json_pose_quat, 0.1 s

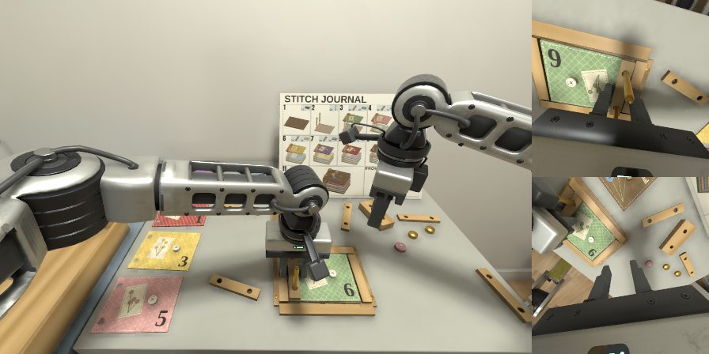R 400 -271 147, 0 0 -100, 78 -62 0, 34. L 384 -115 27, 0 -1 -100, 19 98 0, 30. Base. Head -10 36. Camera 127 -15 453, 80 -14 -58, -17 -99 0
{"right": {"position": [0.400, -0.271, 0.147], "rotation": [0.000, 0.901, 0.434, -0.001], "gripper": 0.034}, "left": {"position": [0.384, -0.115, 0.027], "rotation": [0.002, 0.098, 0.995, -0.003], "gripper": 0.030}, "base": [0.000, 0.000, 0.000], "head": [-0.168, 0.620]}

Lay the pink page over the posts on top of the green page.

{"right": {"position": [0.400, -0.268, 0.147]}, "left": {"position": [0.384, -0.115, 0.031]}}
